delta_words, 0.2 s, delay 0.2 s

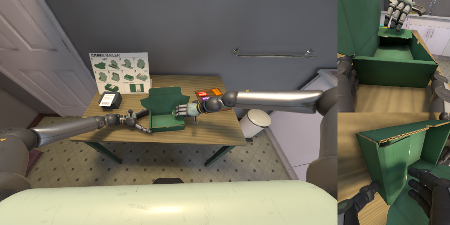R 78 592 424, -63 73 26, -77 -62 -12, 53, tips 0 -36 145, 23 34 147, 0 35 146, -23 35 146. L -124 624 393, 97 21 10, 10 0 -100, 126, tips 0 77 144, 23 -76 146, 0 -74 147, -23 -73 147. Base. Camera 1461, 0 80 59, 100 0 0

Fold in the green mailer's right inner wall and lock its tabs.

R left 2 down 5 away 1 tipaway 3 cw 3 tipright 7 close 7t500500500i500490499m500491500r500491500 L right 0 tipaway 0 close 7t500487505i500503501m500507503r500510503 B500500500
